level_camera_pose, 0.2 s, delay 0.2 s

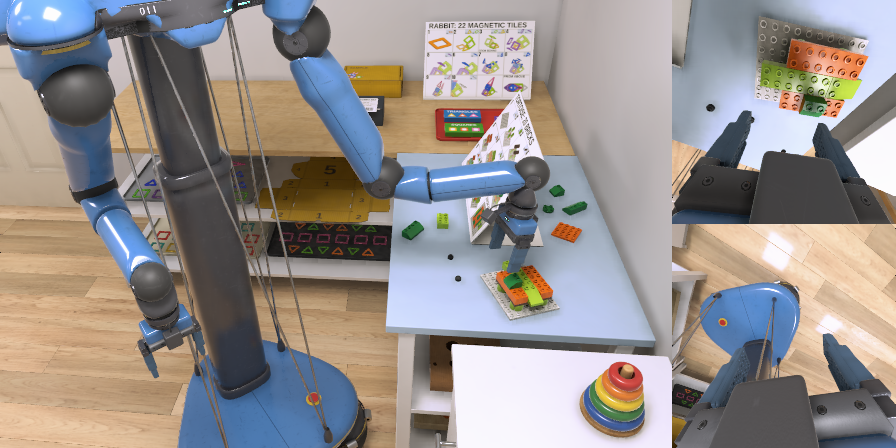R -387 941 789, 0 100 0, -83 0 -55, 94. L 356 884 1020, -13 99 -3, 24 0 -97, 79. Base. Camera 1756, -3 60 80, 100 5 0
R403735447500600500417500445094 L589721505487599497524500403079 B500500500

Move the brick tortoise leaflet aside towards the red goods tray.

B515502500
